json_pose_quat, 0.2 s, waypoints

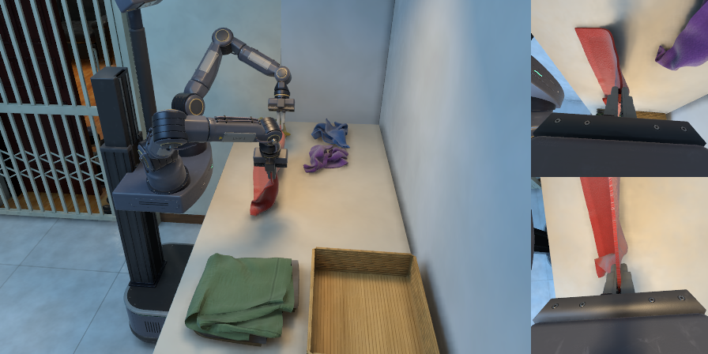R 455 -191 172, 0 37 -93, 100 0 0, 3. L 453 200 172, 0 -58 -82, 100 0 0, 4. Base. Camera 589 -1512 973, -10 85 -52, 99 11 -1
{"right": {"position": [0.455, -0.191, 0.172], "rotation": [0.135, -0.693, -0.695, -0.133], "gripper": 0.003}, "left": {"position": [0.453, 0.200, 0.172], "rotation": [0.213, 0.674, 0.674, -0.214], "gripper": 0.004}, "base": [0.000, 0.000, 0.000]}

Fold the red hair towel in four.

{"right": {"position": [0.476, -0.191, 0.156], "rotation": [0.134, -0.693, -0.696, -0.135], "gripper": 0.000}, "left": {"position": [0.473, 0.201, 0.155], "rotation": [0.213, 0.675, 0.674, -0.212], "gripper": 0.001}}
